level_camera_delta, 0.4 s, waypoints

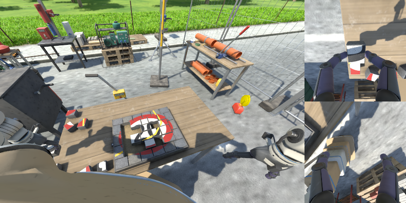R 381 477 92, 0 100 0, 88 0 -47, 126, tips 0 -74 146, 0 74 147. L -551 582 186, -1 100 1, 95 1 30, 40, tips 0 31 145, 0 -25 146. Base. Camera 1484, 0 73 68, 100 0 0

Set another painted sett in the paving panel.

R500500500500500500500t500500500i500500500 L588466528499476499485t500480494i500530488 B500500500
